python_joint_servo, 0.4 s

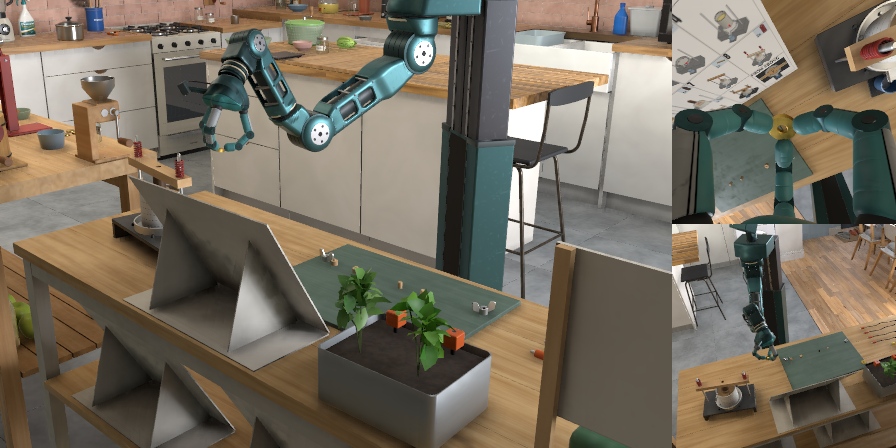R joints -20 56 95 26 -102 155, 598 239 286, 22 10 -97, -49 -85 -20, 22, tips 0 -21 136, 16 9 135, -16 9 135. Torso joints 636. Base. Camera 778 1880 713, -24 -91 -34, -97 26 0
arm.servo_j([-0.343, 0.969, 1.657, 0.450, -1.780, 2.698])
arm.gripper.move(0.022)
arm.move_thumb(0.000, -0.021, 0.136)
arm.move_index(0.016, 0.009, 0.135)
arm.move_middle(-0.016, 0.009, 0.135)
torso.move(0.636)
base.move(0.000, 0.000, 0.000)

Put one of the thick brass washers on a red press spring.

arm.servo_j([-0.202, 1.155, 1.241, 0.416, -1.761, 2.689])
arm.gripper.move(0.007)
arm.move_thumb(0.000, -0.018, 0.134)
arm.move_index(0.011, 0.006, 0.132)
arm.move_middle(-0.011, 0.006, 0.132)
